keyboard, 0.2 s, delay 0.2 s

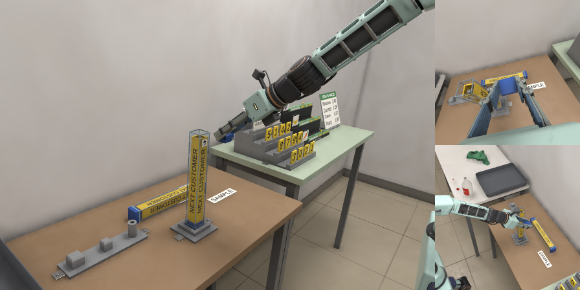R 43 251 854, -59 66 46, 61 -1 79, 39. Base. Camera 535, 2 32 95, 100 -7 0

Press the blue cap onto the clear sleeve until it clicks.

> a3 r10 s3 x8
